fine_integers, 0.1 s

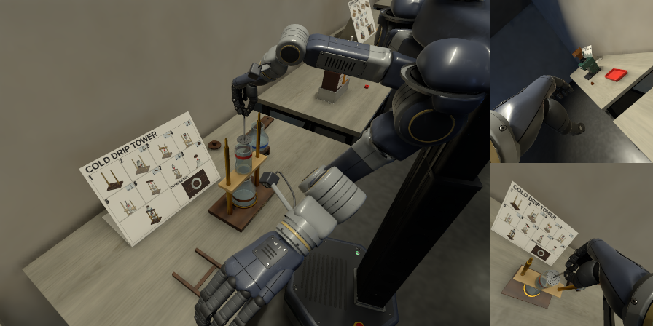R 469 49 380, 5 1 -100, 92 -38 4, 5, tips 16 37 124, 21 57 126, 3 57 125, -12 73 122, -28 75 109. L 354 556 349, 29 38 -88, -51 -72 -48, 74, tips 15 -2 124, 21 -91 126, 4 -92 125, -12 -92 122, -28 -93 107. Base. Camera 279 718 794, 20 -72 -66, -96 -27 0
46876,4911,37999,25972,17373,787,510,1575,3669,12371,2051,5675,12582,297,5683,12476,-1248,7320,12179,-2767,7505,10901,35351,55628,34893,-25337,8110,-2311,7421,1535,-222,12419,2127,-9137,12559,418,-9150,12513,-1241,-9176,12181,-2792,-9330,10744,0,0,0

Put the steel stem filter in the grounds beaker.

46964,4806,36538,25925,17403,876,0,1522,4449,12129,2072,5360,12470,364,5190,12239,-1251,7381,12174,-2761,7491,10901,35222,55635,34943,-25333,8103,-2332,7412,1537,-242,12422,2129,-9183,12521,422,-9152,12509,-1245,-9200,12182,-2789,-9398,10710,-7,7,0
